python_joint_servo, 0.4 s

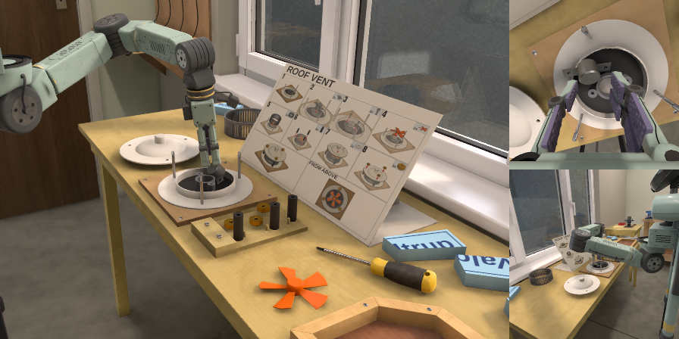R joints -33 108 83 116 78 89 -61, 637 -194 91, 13 2 -99, -38 -92 -7, 47. Torso joints 581. Base. Camera 134 -1264 568, 46 79 -40, 86 -50 1
arm.servo_j([-0.576, 1.883, 1.441, 2.016, 1.365, 1.552, -1.064])
arm.gripper.move(0.047)
torso.move(0.581)
base.move(0.000, 0.000, 0.000)

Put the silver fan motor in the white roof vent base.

arm.servo_j([-0.588, 1.903, 1.455, 2.038, 1.399, 1.531, -1.465])
